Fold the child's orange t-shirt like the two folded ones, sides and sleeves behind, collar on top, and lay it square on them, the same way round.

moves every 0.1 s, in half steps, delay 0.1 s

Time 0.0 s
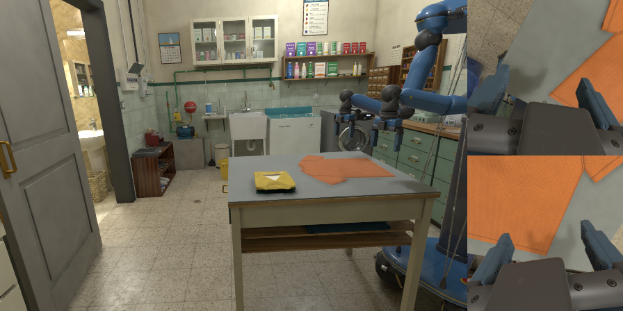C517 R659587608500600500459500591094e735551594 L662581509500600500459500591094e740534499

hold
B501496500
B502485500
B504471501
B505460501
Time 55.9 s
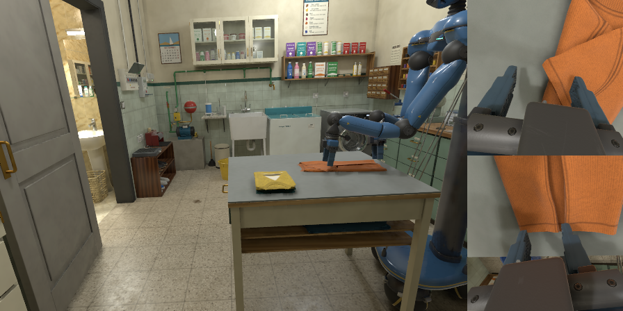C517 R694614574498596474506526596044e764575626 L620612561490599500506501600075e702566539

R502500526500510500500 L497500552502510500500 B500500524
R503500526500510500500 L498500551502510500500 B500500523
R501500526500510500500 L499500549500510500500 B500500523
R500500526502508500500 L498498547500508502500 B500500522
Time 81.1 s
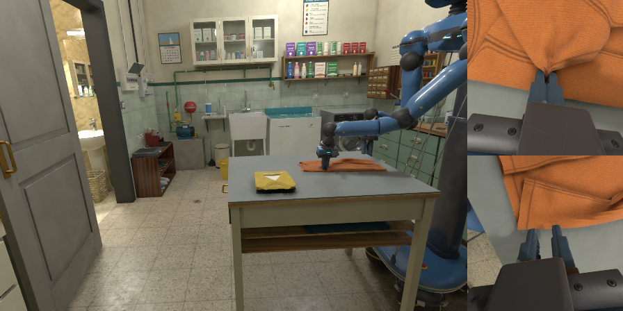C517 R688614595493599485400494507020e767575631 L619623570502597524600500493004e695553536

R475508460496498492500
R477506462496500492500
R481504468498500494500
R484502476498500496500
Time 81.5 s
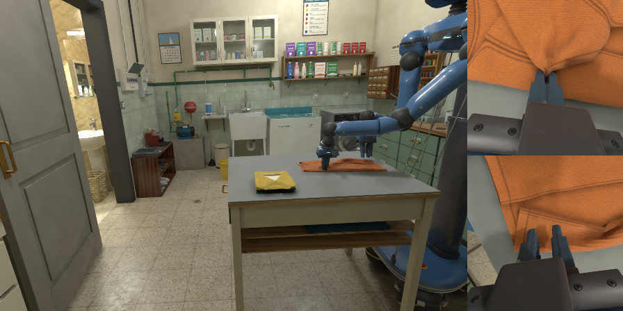C517 R683616587498599483400499506020e757575628 L619623570502597524600500493004e695553536

R492502486
hold
R500500500500500500500
R500498500
R500500500500502500505
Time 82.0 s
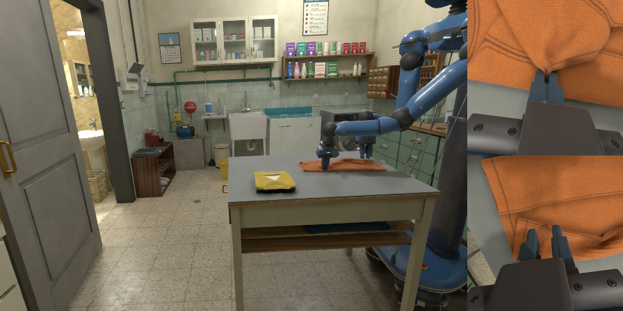C517 R683616586499598483400500506020e755575627 L619623570502597524600500493004e695553536

R500504500504508498500 L500500500
R502512502508516498500
R504516502510524498500 L500502500
R506518504512528496500
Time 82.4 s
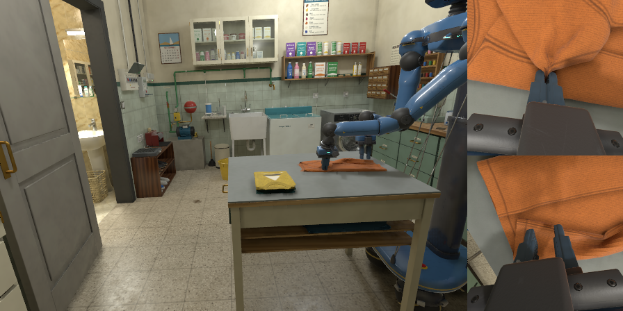C517 R683618586498599487401500515025e755575627 L619623570502597525600500493004e695553536

R504520504514530496500
R504518502512530496500 L500500500
R504516502510526496500
R504514502510520498500 L500502500
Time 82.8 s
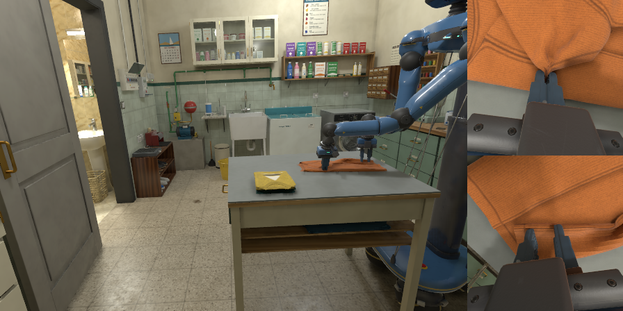C517 R684622587499600496407501537025e754575626 L619624570502597525600500493004e695553536

R502512502506512498500
R500510500
R500508500
R502506500 L502502500
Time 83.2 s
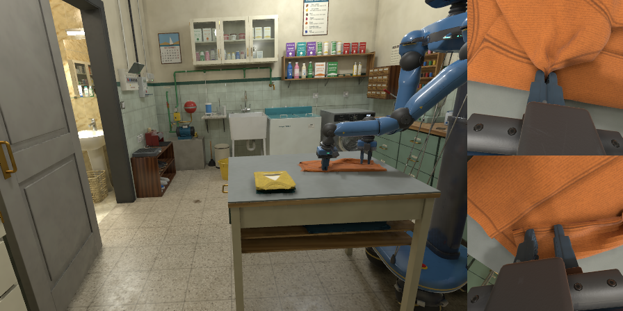C517 R684624587500600500410500544025e754575625 L619624570502597525600500493004e695552536

hold
R500502500
hold
L500500500
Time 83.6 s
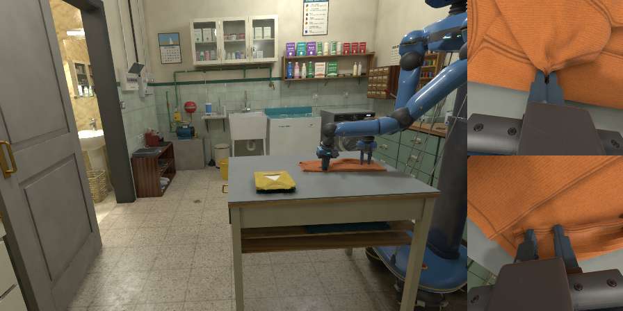C517 R684625587500600500410500544025e754575625 L619624570502597525600500493004e695553536

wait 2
L500502500
R502500500500498500500 L500504500
R504500498500492500500 L500504500
R508500498500486500500
R510500500500484500500
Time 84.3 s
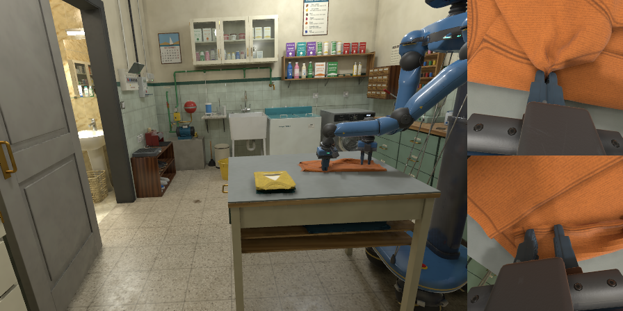C517 R685625587500600500408500538025e754575626 L619624570502597525600500493004e694552536

R510500500500482500500
R508500498500482500500
R508500498500484500500
R508500498500484500500
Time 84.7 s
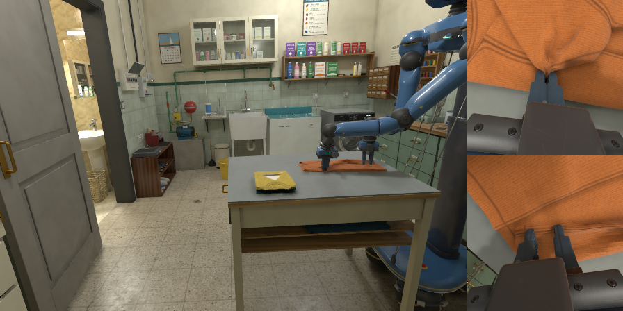C517 R687625587500600500403500526025e756575627 L619624570502597525600500493004e694552536

R510500498500482500500
R510500498500482500500
R508500500500484500500
R504502500500490500500
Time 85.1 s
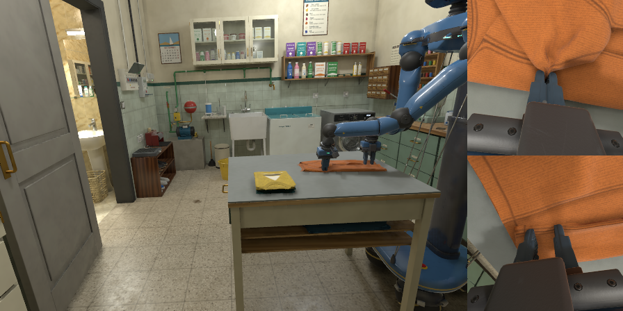C517 R689625587500600500401500513025e757575627 L619624570502597525600500493004e694552536

R502502500
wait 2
R500500500
R500498500 L500500500500500500538
R500494500 L500496500
R500492500 L500494500
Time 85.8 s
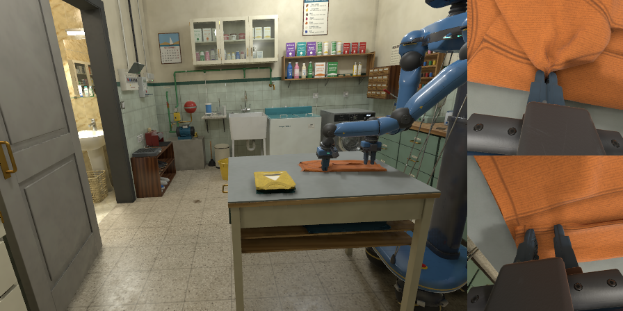C517 R689625587500600500401500512025e758575627 L619624570502597525600500493004e695552536

R500488500 L500492498
R500484500 L500492498
R500482500 L500494498
R500486500 L500496498
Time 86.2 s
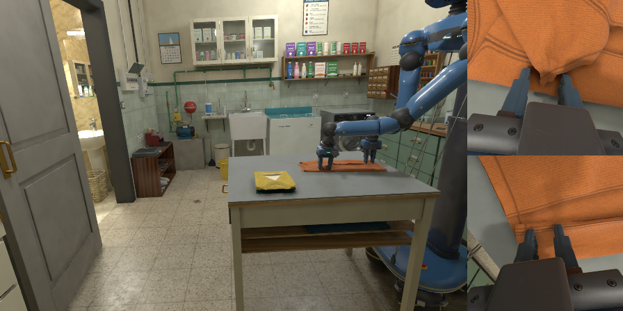C517 R689621587500600500401500512025e757575627 L619623570502597525600500493042e695553536

hold
hold
hold
R504498500498498502517 L500480490
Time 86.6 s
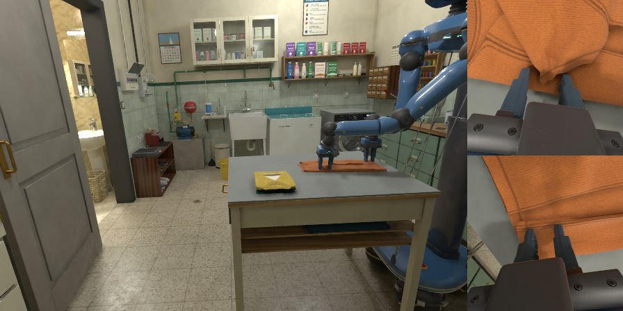C517 R689621587500600500401500512025e757575627 L619622570502597525600500493042e695553536

R508494502496498504500 L502462480
R512492506494498506500 L512450478
R512492508492496506500 L526450482
R514492508492496506500 L536468491498500500500
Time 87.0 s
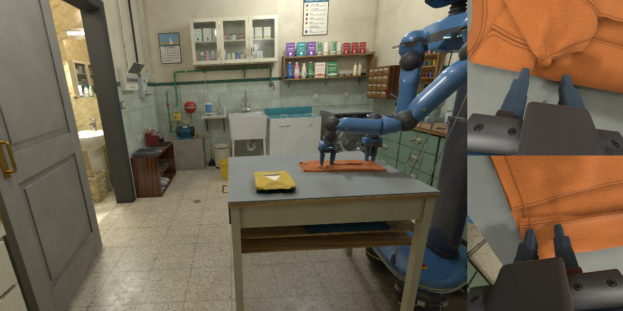C517 R691619588496600495400496509042e762575630 L623612565501597524600501493042e699557533

R514492506492496508500 L542492497
R512492506492496508500 L548504501498500502500
R512492506492496506500 L554506501
R512494506494498506500 L562506501498500502500
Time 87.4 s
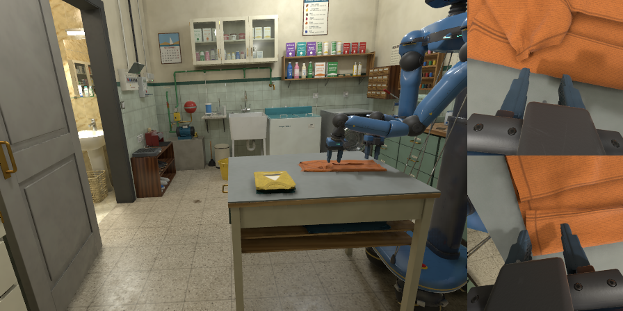C517 R694617589491599488401492507042e768575633 L634612565500597523600502494042e709563532

R510494504496498504500 L568506501496500502500
R506496502498498502500 L574506501496500502500
L576506501498500502500
L576506499498500502500
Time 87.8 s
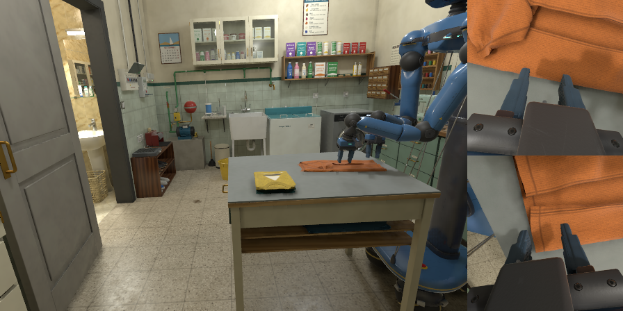C517 R695617590489599487401490506042e771574635 L650613566497598520600504494042e724570530

L578506499498500502500
R500500500 L580506501498500504500
L580508501496500504500
L578508501496500502500
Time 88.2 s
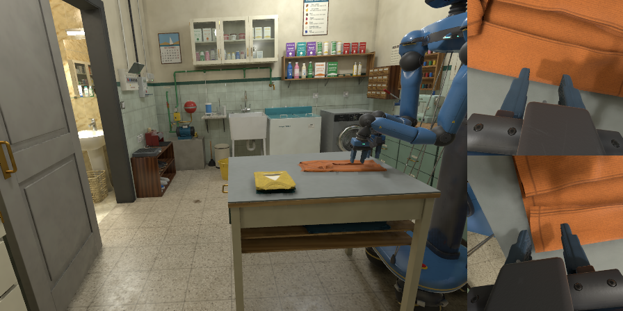C517 R695617590490599487401490506042e771574635 L668615566495598518600507494042e741574526

L576506501498500502500
L572506499498500502500
L570506499498500502500
L564504501498500502500
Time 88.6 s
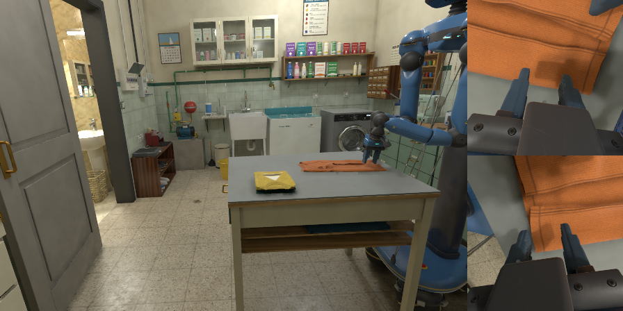C517 R695617590490599487401490506042e771574635 L682616566493598516599508494042e755575520

L556504501498500502500
L550504501498500502500
L542504501
L524502500
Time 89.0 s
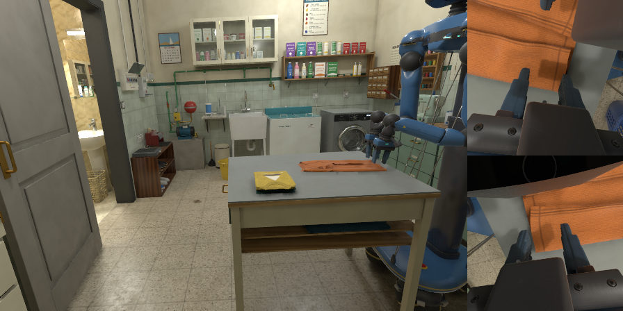C517 R695617590490599487401490506042e771574635 L693617566491598515599510494042e763574514

L506500500500500500500
hold
hold
R502508500 L502508500
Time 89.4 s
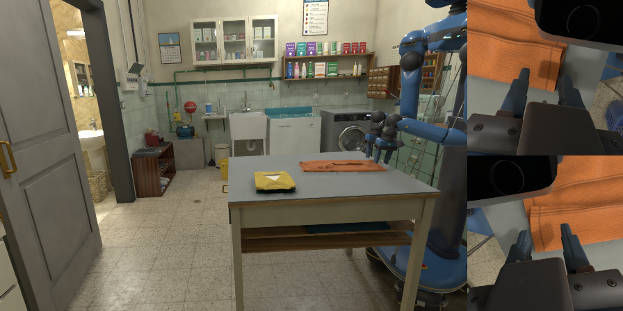C517 R695617590490599487401490506042e771574635 L694617566491598515599510494042e764574514

R502516500 L502516500
R502522502 L504522500
R502524502 L504522500
R504522500 L502522500
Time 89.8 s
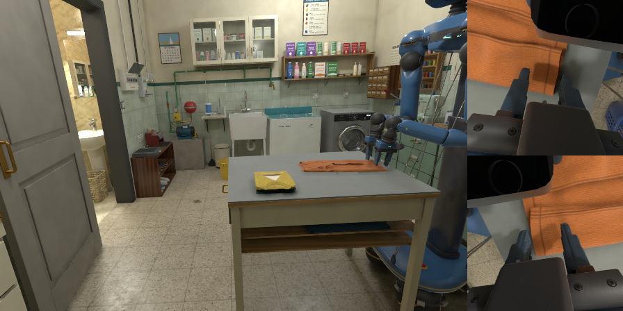C517 R696621590490599487401490506042e772574635 L694621566491599515599510494042e765574513

R504518500 L500518502
R502514500 L502514500
R500510500 L500510500
R500506500 L500506500
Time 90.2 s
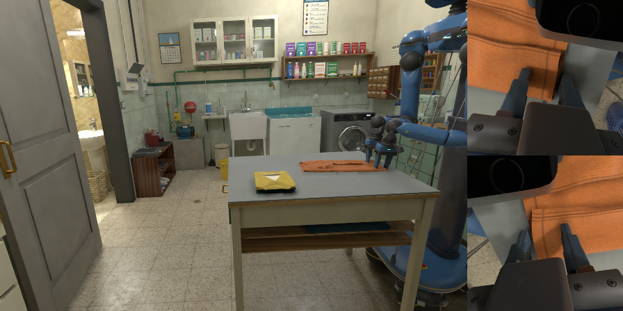C517 R696625590490599487401490506042e772574636 L695625567491599515599510494042e765574513

R500504500 L500504500
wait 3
R500502500
R500502500500500500490 L500502500500500500487
R496502500500500502490 L496502500500500502500
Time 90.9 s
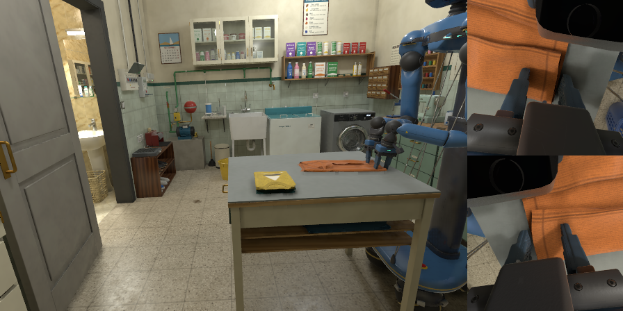C517 R696625590490599487401490506042e772574636 L695625567491599515599510494042e765574513

R494502500500500504490 L494502500500500504500
R490502500500500506500 L492502502500500506500
R492502502500500506494 L490502502
R492502502 L492502502500500504497
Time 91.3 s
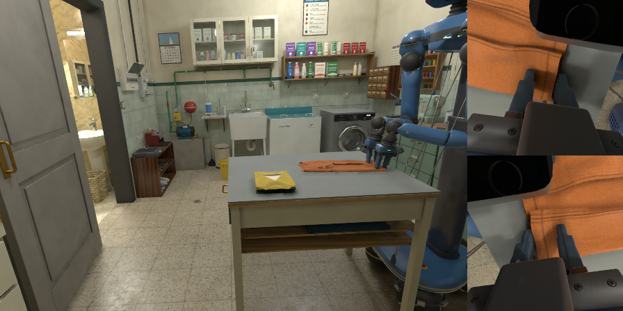C517 R695625590486598487401487506027e773574636 L694625567488598514599513494029e765574512

L494502500500500502490
hold
L500502500500500500509
hold
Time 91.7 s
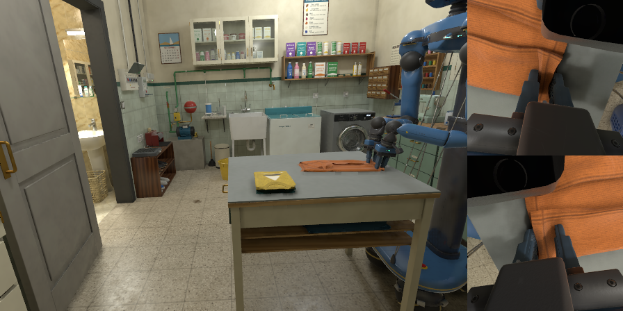C517 R695625590486598487401487506027e773574636 L693625567487598514599514494020e765574512

R498502500500500502503
hold
hold
hold
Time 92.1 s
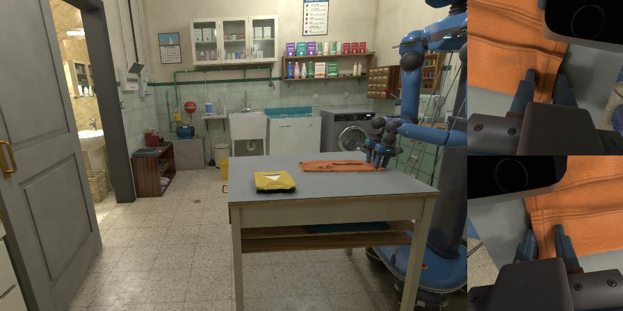C517 R694625590486598487401486506030e773574636 L693625567487598514599514494028e765574512

R496502500500500502490 L498502500502500502490
R494502502500500506490 L496502502502500506500
R492502502500500508490 L494502502500500508500
R492502500502500508490 L490502502500500508500
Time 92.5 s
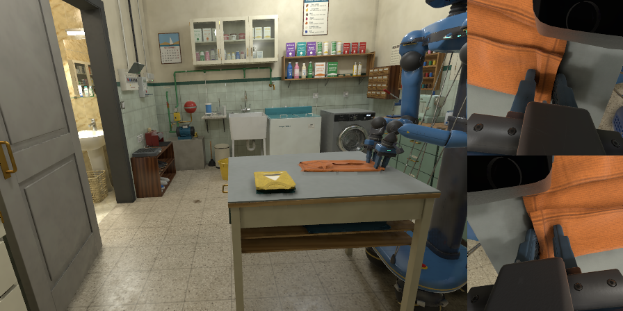C517 R694625590483598487402483506021e774574636 L692625567484598515598517494019e766574512

R494502500502500506496 L494502500502500504497
R494502500 L496502500
L498502500500500500500
R498502500498500500504
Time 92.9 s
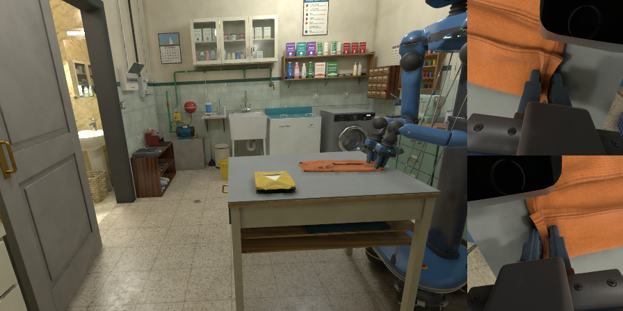C517 R693625590480597488402481506014e774574637 L692625567482597515598519494017e767574511

hold
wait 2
R500502500
R500502500500500500491 L496502500500500502492
R498502500502500504491 L494502500500500506492
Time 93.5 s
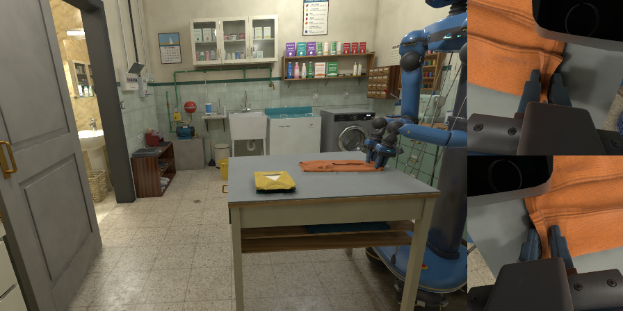C517 R693625590480597487402481506018e774574637 L692625567482597515598519494017e767574511

R494502500502500506491 L492502500500500508492
R492502500500500506500 L492500500502500508494
R494502500500500506493 L494500500502500506495
R498500502500500504495 L496502500500500502495
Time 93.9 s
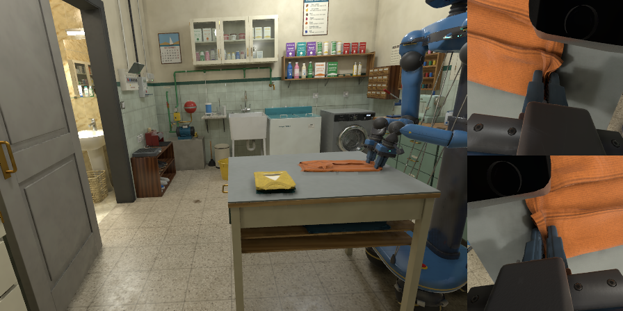C517 R692625590475596488403476506009e775574638 L690625567477596516597524494007e768573510

R498500500500500502495
hold
hold
R502504502
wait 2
